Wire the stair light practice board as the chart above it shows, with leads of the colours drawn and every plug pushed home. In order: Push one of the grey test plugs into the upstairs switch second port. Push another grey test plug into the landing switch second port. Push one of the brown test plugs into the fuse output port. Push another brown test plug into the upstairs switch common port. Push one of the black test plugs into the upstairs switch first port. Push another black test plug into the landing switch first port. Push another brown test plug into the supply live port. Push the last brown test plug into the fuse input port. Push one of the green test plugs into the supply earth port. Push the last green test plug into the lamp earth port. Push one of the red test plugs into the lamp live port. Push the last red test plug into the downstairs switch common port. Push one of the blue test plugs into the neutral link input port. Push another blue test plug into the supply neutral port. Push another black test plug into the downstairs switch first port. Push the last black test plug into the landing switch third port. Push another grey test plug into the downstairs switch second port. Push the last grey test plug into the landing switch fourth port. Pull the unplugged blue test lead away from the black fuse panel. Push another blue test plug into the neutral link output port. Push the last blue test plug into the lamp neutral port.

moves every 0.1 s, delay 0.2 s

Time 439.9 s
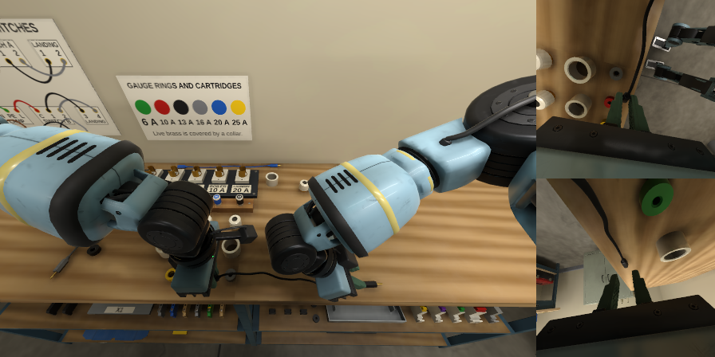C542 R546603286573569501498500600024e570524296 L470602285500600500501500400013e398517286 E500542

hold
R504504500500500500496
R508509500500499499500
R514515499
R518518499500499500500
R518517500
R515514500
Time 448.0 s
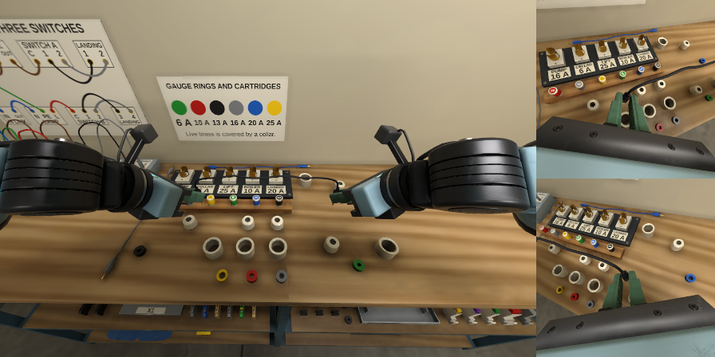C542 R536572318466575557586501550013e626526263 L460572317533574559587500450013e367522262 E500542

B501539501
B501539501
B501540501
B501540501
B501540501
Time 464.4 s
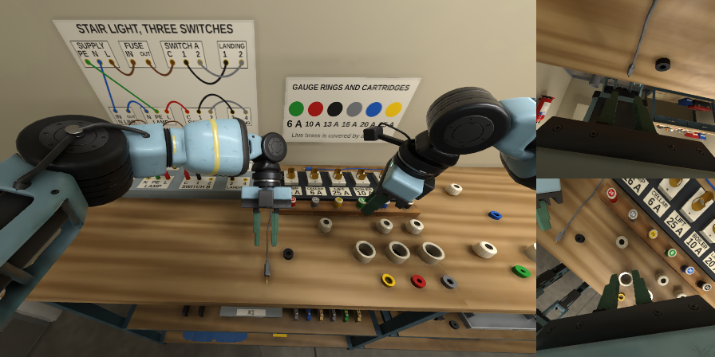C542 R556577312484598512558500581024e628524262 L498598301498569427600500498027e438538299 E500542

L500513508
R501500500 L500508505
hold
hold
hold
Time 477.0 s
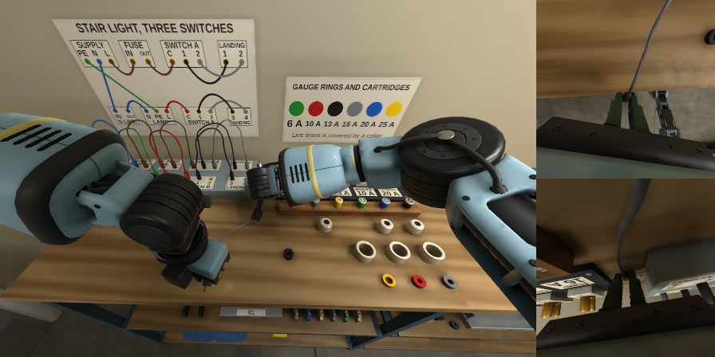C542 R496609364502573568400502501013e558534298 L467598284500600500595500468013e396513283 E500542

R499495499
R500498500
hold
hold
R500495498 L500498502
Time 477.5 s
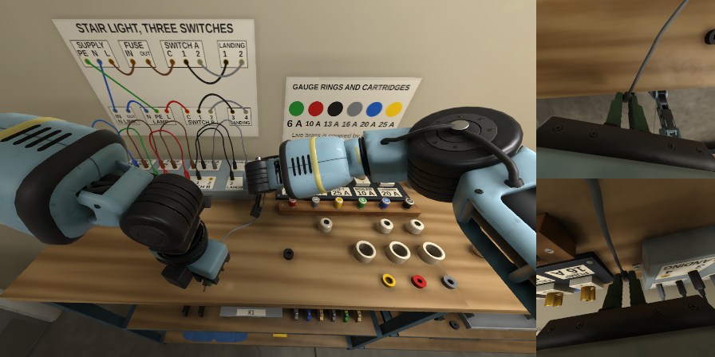C542 R496606363502573568400502501013e559533298 L467598284500600500595500468013e396513283 E500542

R500491496 L500496505
R501487494499503501500 L500495506
R501486491497506502500 L500495507
R502483490496509503500 L498494511502500499500
R502483489495512505500e499488498 L497493515503500499500
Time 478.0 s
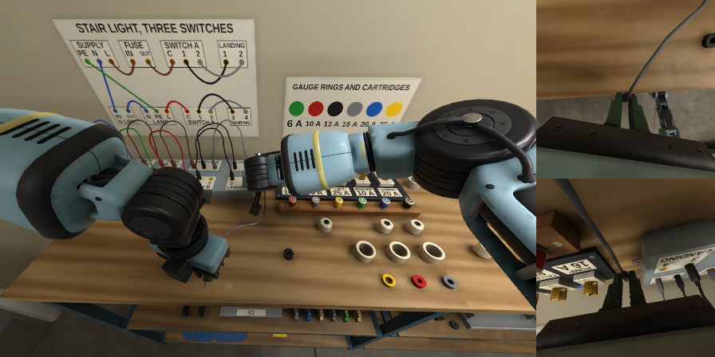C542 R496601361504574567400500505013e560530298 L467596286500600500595500468013e395512282 E500542

R503487489493516506500e498491498 L497493517504500499500
R504490490491518506500e495495499 L497493518504500499500
R505493491491520507500 L495494522505499499500
R505494491491521507500 L493495525506499498500
R505494490490521507500 L493496526507499498500
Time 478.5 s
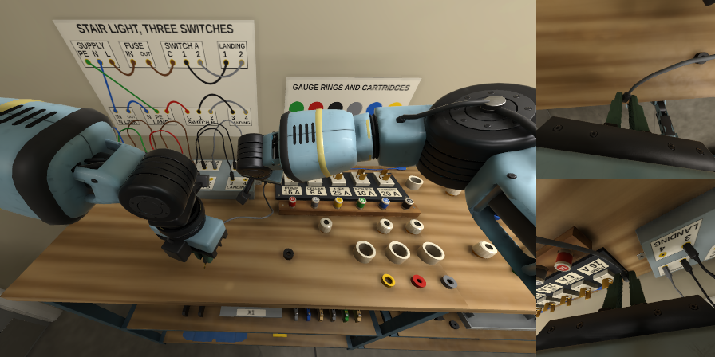C542 R498594355513583554407492535013e559526297 L465593296502600507595500468013e392512280 E500542

R504494490491521508500 L493496526508500498500
R504494491491521508500 L492497526508500498500e491501494
R504494491491520507500 L492498528508499497500e492501494
R503493490491520507500 L492498528508499497500
R503493490491521507500 L491498528509499497500
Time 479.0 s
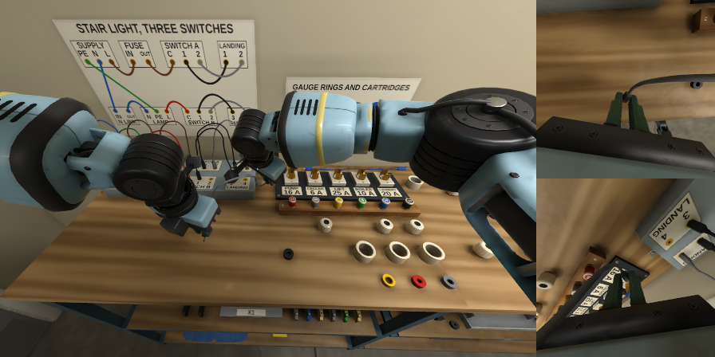C542 R500590350517593532428489569013e558527297 L461591310506598520595500469013e387513277 E500542

R503493490490521508500e501498500 L491498528509499498500
R502494490491521508500e503499500 L491498527509500498500
R502493492492520508500e504501501 L492498527509500497500
R500495492493520508500 L491499527508499497500
R498494494496520509500 L491498528508499498500
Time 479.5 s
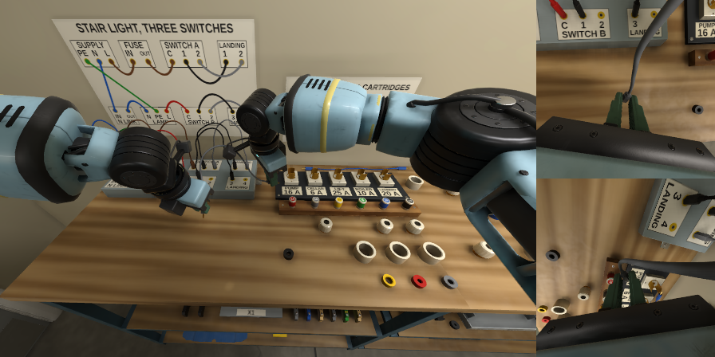C542 R501587344511599511461495592013e560527297 L457590325511593536595500470013e383516275 E500542

R497496495499520510500 L492497528509499498500
R495496497502519511500 L492497528509499497500e496504498
R494497499504519512500 L492498527509500497500
R493497500505519512500 L491497527508500497500
R493498501506519512500e519497497 L492498527508499498500
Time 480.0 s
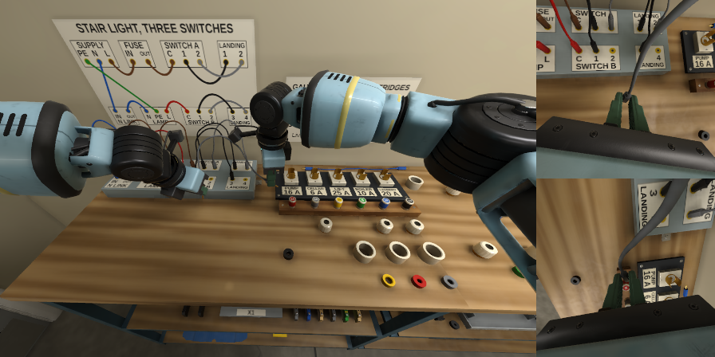C542 R499585342495599509498491600013e568528297 L452588340514585550596500472013e380519274 E500542

R493498501506520512500 L493499526508499498500
R493498501506520513500 L494501524507499498500
R493498501506520512500 L495502522506500498500
R493497501507519512500 L496503521505500498500
R494497502507519512500 L498504519504500499500
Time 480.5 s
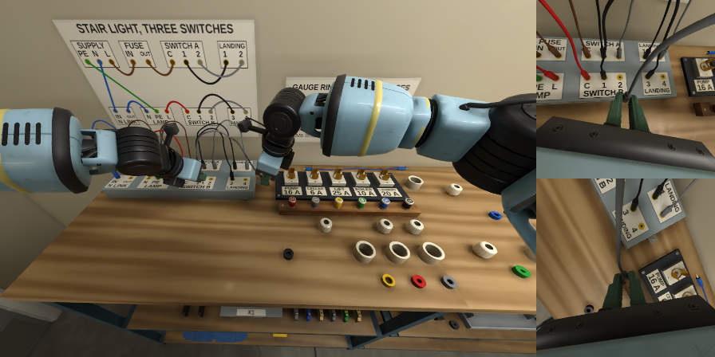C542 R496584343479595525537484592013e576528296 L448589353517578561596500472013e380523275 E500542

R494497502506520512500e508497498 L499505517503499499500e506503507
R495497501506520512500e506497498 L501506515502499499500
R494496501506520512500e503499499 L501507514502500500500
R495497501506520512500e501501500 L501508511
R495497502506520512500 L501507509
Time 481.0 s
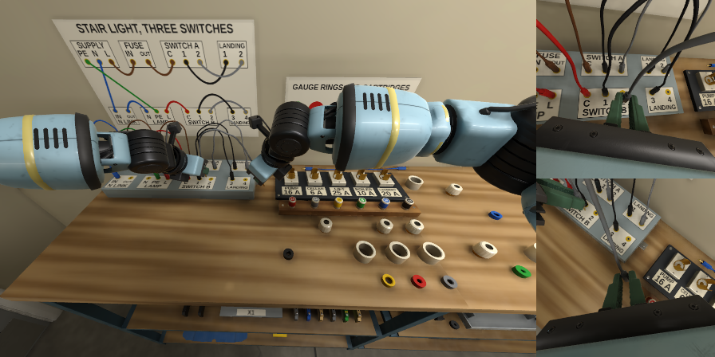C542 R492582344472585545570486570013e581527295 L448592363518574565596500473013e383526279 E500542

R496497501506519512500 L502507507
R496496501506518511500 L502504507
R497498501505515509500 L501505505
R497498501504512508500 L501503503
R498498500503509506500 L501502502
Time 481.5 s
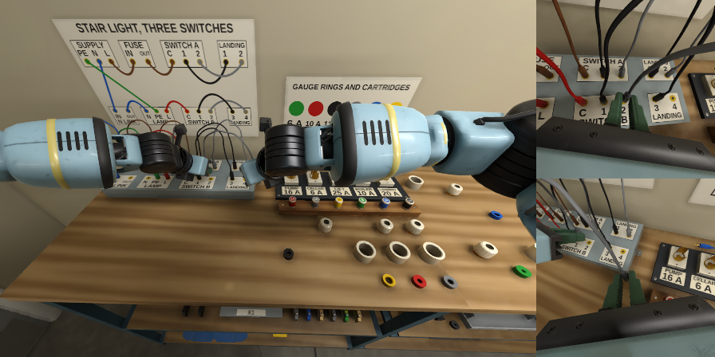C542 R490580344474573563591497541013e580529295 L449595366518574565596500473013e385528281 E500542

R499499500502506503500 L500502501
R499499501501503501500
R500500501
hold
hold
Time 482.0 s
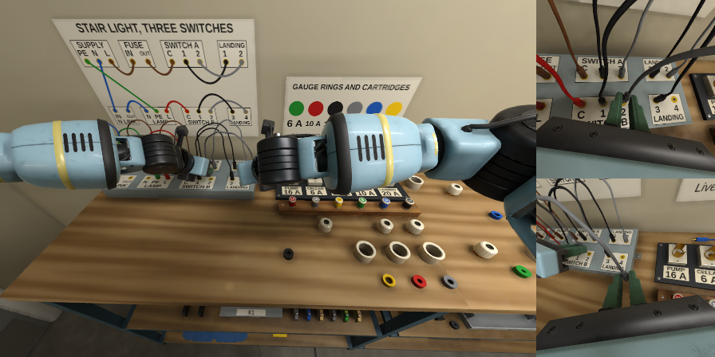C542 R490579345476569568595501532013e578531296 L449595367518574565596500473013e386528281 E500542

hold
L500501500501500499500
L500503500
L500504500501500499500
L501504500
L501505500
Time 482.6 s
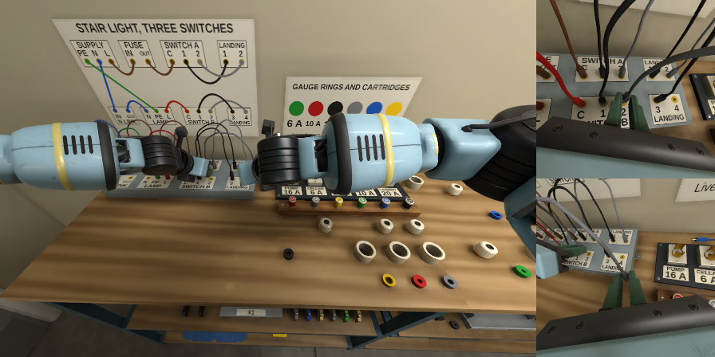C542 R490579345476569568595501532013e578531296 L449596367519573566596500473013e385530281 E500542

L500506500
L500506500
L500505500
hold
R500500500
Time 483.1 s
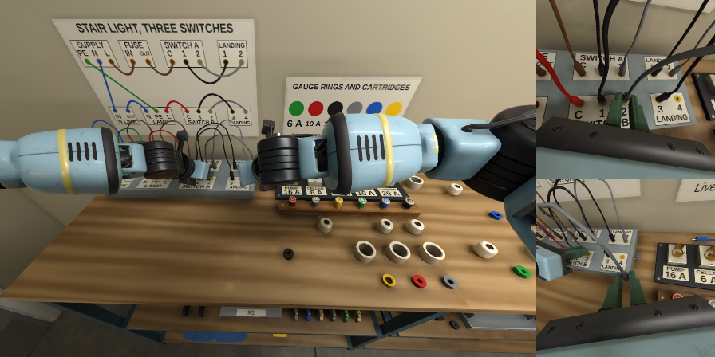C542 R490579345476569568595501532013e578531296 L449599367519573566596500473013e385531282 E500542

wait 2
L500507500
L500512500
L500515500e503505503
L500515500
R500501501 L500516501
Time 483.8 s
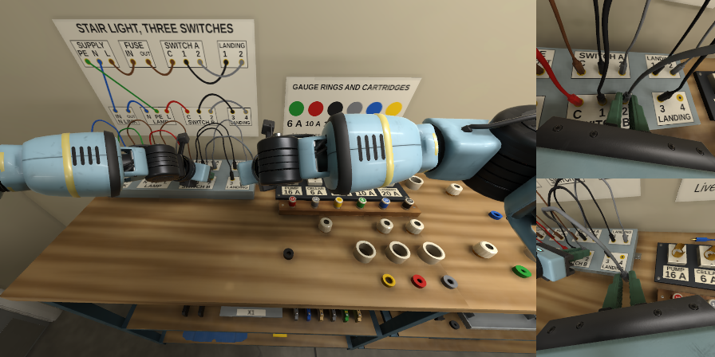C542 R490579345476569568595501532013e578531296 L449601367519572567596500473013e385533282 E500542

L500515501
hold
hold
L500511500
L500506500
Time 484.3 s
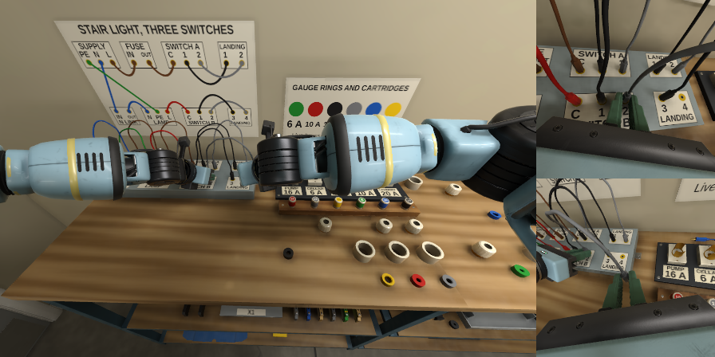C542 R490580345476569568595501532013e578531297 L449602368519571568596500473013e385534283 E500542

L501502500
L501499500
hold
L501498500
hold
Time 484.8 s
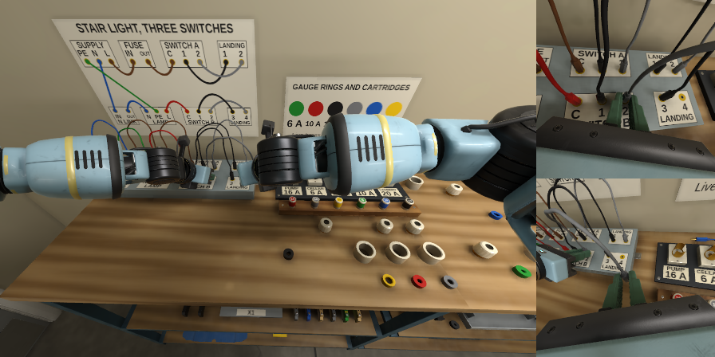C542 R490580344476569568595501532013e578531296 L449602367519573566596500473013e386533282 E500542

hold
L500498500500500500510
L500498500500500500507
hold
hold
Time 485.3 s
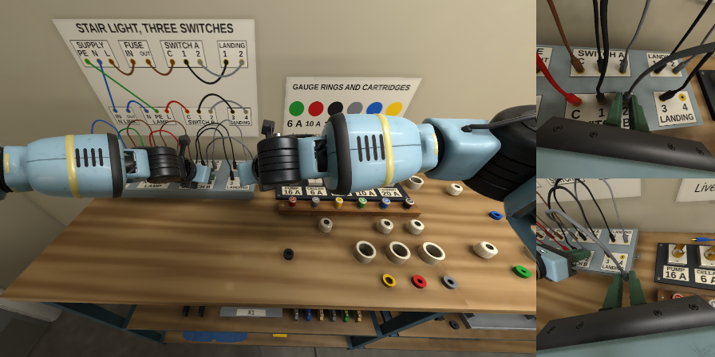C542 R490579345476569568595501532013e578531296 L449601367519573566596500473022e386532282 E500542

L499501499
L499498497
L498492493
L497486488
R499501502 L496480483500501500504
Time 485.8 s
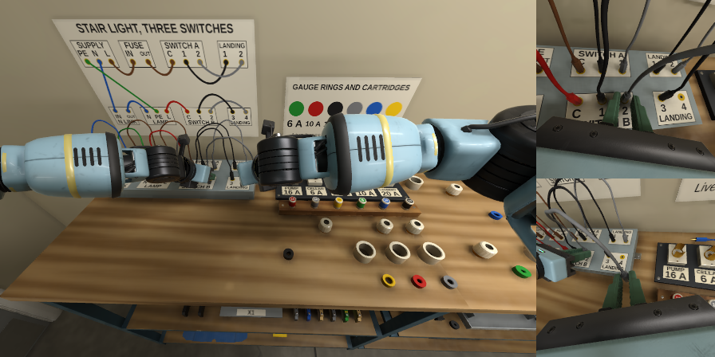C542 R490580345476569568595501532013e578531296 L449601366519573566596500473020e384532281 E500542

R496503506500500501500 L494475479e485484484
R492506513 L492474474498502501500
R488509520500500501500 L491475472496505503500
R486514525e483508504 L490482470493508504500
R484515529500500501500 L489486469492511506500e487485479
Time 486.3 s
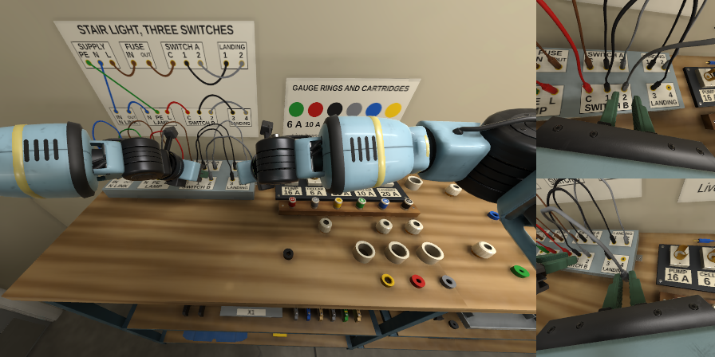C542 R487582349475569568595502532013e575534297 L446589355520574564596500471024e376525272 E500542

R486516528 L489490468491513507500e486493480
R489517525 L489490468490514507500e485503482
R492516521 L488493467489514507500e486504483
R494514515 L487494467489514507500e489500484
R496508510 L487492468490514507500e491495484
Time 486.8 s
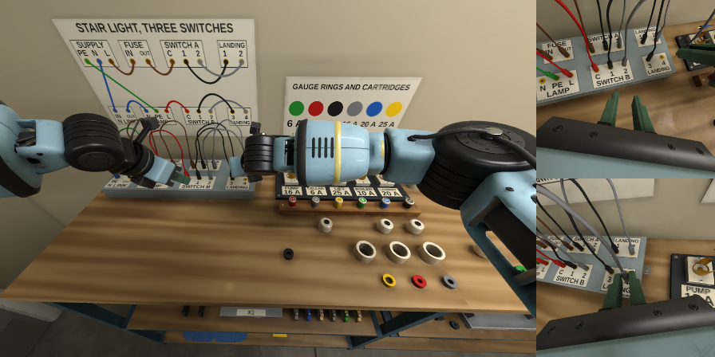C542 R480590363475569568595503532013e564539299 L439581338523585548587505450024e368522261 E500542

R498506505 L487492468490514507500
L488493471490513507500
L491495478492510505500e495505494
R500500500 L494497487495506503500e496507497
L497500494e498505499
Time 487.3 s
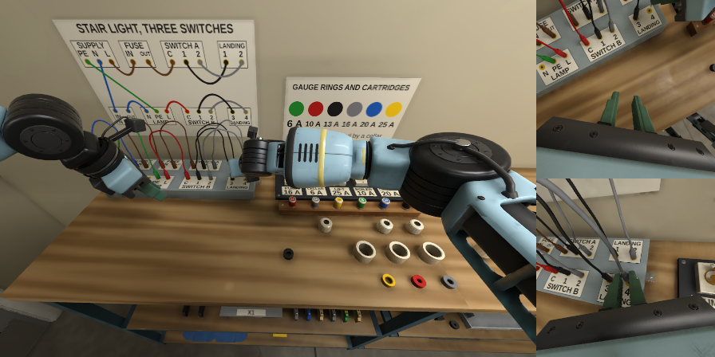C542 R479594367475569568595503532013e562541299 L433578322520594526571504430024e364521255 E500542

hold
hold
hold
hold
R500502500501499501500
R500503500
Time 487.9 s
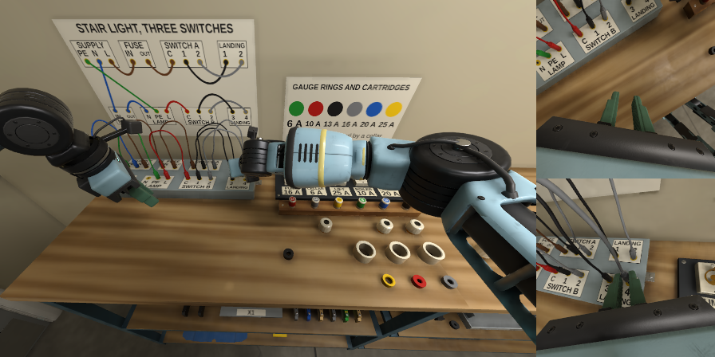C542 R479594367475569568595503532013e562541299 L432577319520595523569503428024e364523254 E500542

R500505500
R500505500
R500506500
R500506500
R500506500
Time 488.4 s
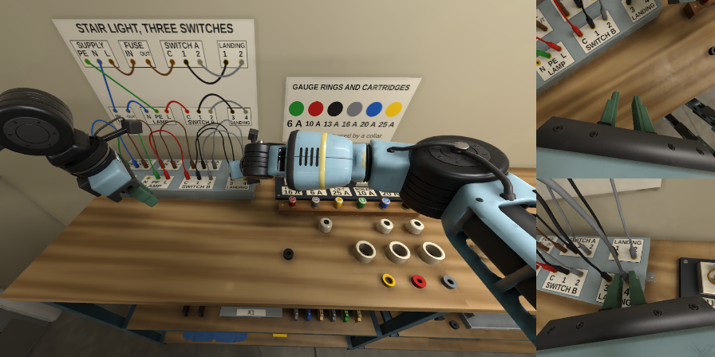C542 R479595367474568568594503533013e563543299 L432577319520595523569503428024e364523254 E500542

R500504500
R500503500
hold
hold
hold
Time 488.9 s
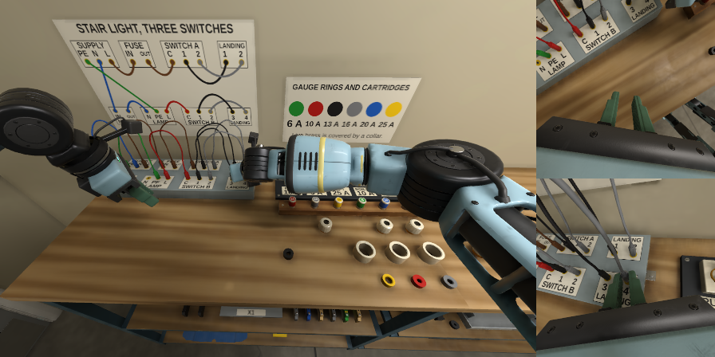C542 R479597367474568568594503533013e562544299 L432577319520595523569503428024e364523254 E500542

R500507500
R500512500
R500515500
R500515500
R500517501
R500516501
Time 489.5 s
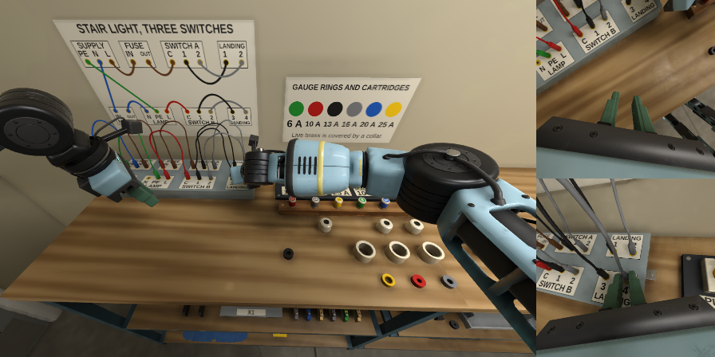C542 R479599367473567569594503533013e562546299 L432577320520595523569503428024e364523255 E500542

R500515501
hold
R500511501
R500507501
R500503501
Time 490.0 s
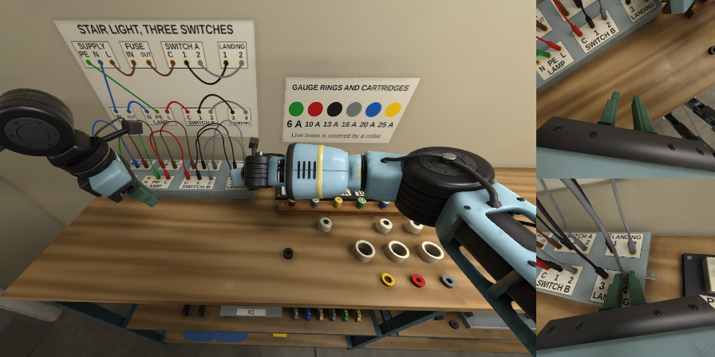C542 R479600367473566570594503533013e562547299 L432577320520595523569503428024e364523255 E500542

R500499501e499495500
Re498495500
hold
L500500500
hold
